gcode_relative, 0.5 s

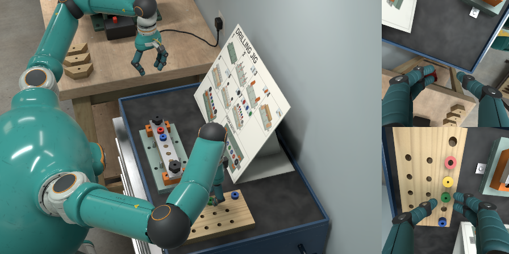R 425 -255 58, 0 4 -100, -8 100 4, 30, tips 0 -24 145, 12 23 147, -12 22 146. L 429 269 125, 0 1 -100, -97 -23 0, 42, tips 0 30 146, 12 -29 146, -12 -29 147. Base. Camera 9 -1226 1313, 25 68 -69, 93 -36 -2

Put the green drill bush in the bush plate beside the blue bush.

T1 G91 G1 X-0.7 Y-1.7 Z-12.5 A0.0 B0.0 C0.0 S29.7
